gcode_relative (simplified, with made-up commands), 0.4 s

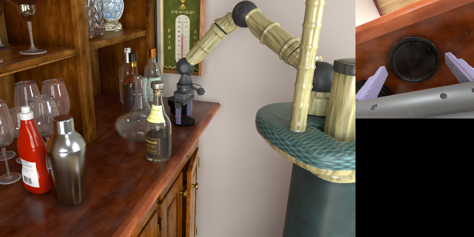R 496 320 27, 0 1 -100, -76 65 1, 110. Camera -823 741 540, 90 -27 -35, -28 -96 1

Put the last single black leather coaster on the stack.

G91 G1 X1.6 Y-0.7 Z-10.3 A-0.5 B0.1 C0.1 S110.0
